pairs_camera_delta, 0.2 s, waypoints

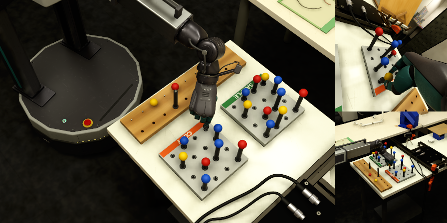R 123 24 1341, 1 53 85, -17 84 -52, 5, tips 14 29 122, 15 64 122, 7 32 70, -8 29 64, -17 31 56. Base. Camera 1239, -1 -53 -85

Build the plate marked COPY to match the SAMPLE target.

position x=-1 y=+1 z=+1 rotation rx=+0.0 ry=-0.2 rz=-0.5 grip=-5 thumb thumb_x=+1 thumb_y=+13 thumb_z=-4 index index_x=+1 index_y=-9 index_z=-2 middle middle_x=+0 middle_y=+1 middle_z=+1 ring ring_x=-1 ring_y=+0 ring_z=+0 little little_x=+1 little_y=+0 little_z=+0 | base forward=+0 left=+0 turn_left=+0.0
